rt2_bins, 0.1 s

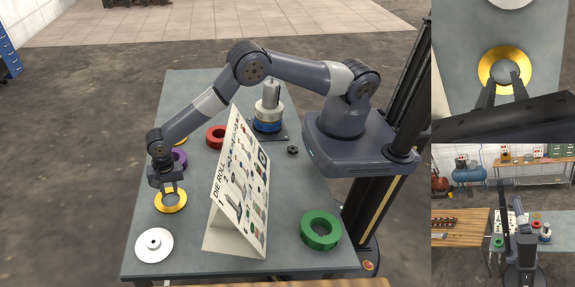R 660 137 54, 0 0 -100, 99 13 0, 30. Base. Camera 495 778 815, 0 -76 -65, -100 3 -4

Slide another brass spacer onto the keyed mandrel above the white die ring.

0 129 127 122 128 128 128 187 128 128 128
